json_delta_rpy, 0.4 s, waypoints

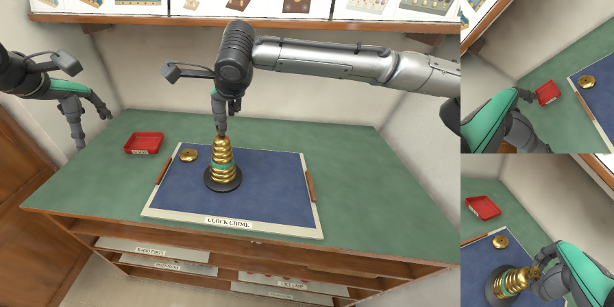R 555 -3 216, -1 -2 -100, 99 12 -1, 20, tips 17 30 124, 23 66 125, 6 65 125, -10 40 61, -20 40 55. L 537 301 234, 0 1 -100, -100 0 0, 96, tips 15 12 123, 24 -105 124, 6 -106 125, -10 -40 66, -21 -39 60. Base. Camera 163 -5 483, 73 -4 -68, -5 -100 1

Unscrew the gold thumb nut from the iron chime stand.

{"right": {"position": {"x": -0.1, "y": -1.1, "z": -1.6}, "rotation": {"roll": 1.0, "pitch": 0.3, "yaw": 51.1}, "grip": 0.06, "thumb": {"thumb_x": -0.6, "thumb_y": 4.1, "thumb_z": -1.0}, "index": {"index_x": -0.1, "index_y": -1.1, "index_z": -0.9}, "middle": {"middle_x": -0.3, "middle_y": -2.9, "middle_z": -1.0}, "ring": {"ring_x": -0.1, "ring_y": 0.0, "ring_z": -0.4}, "little": {"little_x": 0.0, "little_y": 0.0, "little_z": -2.0}}, "left": {"position": {"x": 0.3, "y": 0.5, "z": 0.2}, "rotation": {"roll": -0.2, "pitch": -0.1, "yaw": 0.1}, "thumb": {"thumb_x": -0.1, "thumb_y": -0.3, "thumb_z": 0.1}, "index": {"index_x": -0.4, "index_y": -0.2, "index_z": -0.1}, "middle": {"middle_x": -0.4, "middle_y": 0.0, "middle_z": 0.0}, "ring": {"ring_x": -0.1, "ring_y": 0.0, "ring_z": 0.8}, "little": {"little_x": 0.9, "little_y": 0.6, "little_z": 0.4}}, "base": {"forward": 0.2, "left": -0.1, "turn_left": 0.0}}
